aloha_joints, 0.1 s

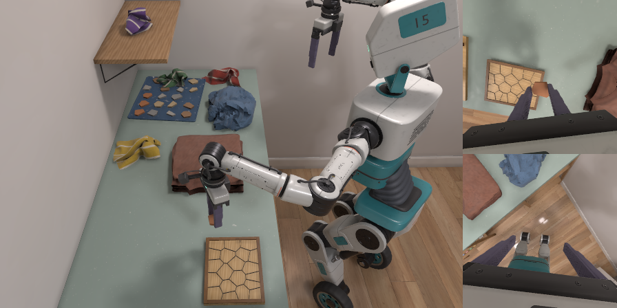R joints 154 7 -117 72 -26 100 -126, 371 -29 374, 0 0 -100, 0 -100 0, 128. L joints 66 107 -55 80 95 -103 41, 243 683 139, 0 0 -100, 91 -41 0, 42. Torso joints 263. Base. Camera -300 1171 1060, 52 -53 -67, -72 -70 0
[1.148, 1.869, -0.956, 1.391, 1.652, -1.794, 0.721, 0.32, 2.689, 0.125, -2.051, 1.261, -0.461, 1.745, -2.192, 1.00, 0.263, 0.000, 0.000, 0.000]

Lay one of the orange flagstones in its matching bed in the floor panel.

[1.165, 1.930, -1.018, 1.442, 1.692, -1.753, 0.427, 0.25, 2.690, 0.125, -2.051, 1.262, -0.462, 1.744, -2.192, 1.00, 0.263, 0.000, 0.000, 0.000]
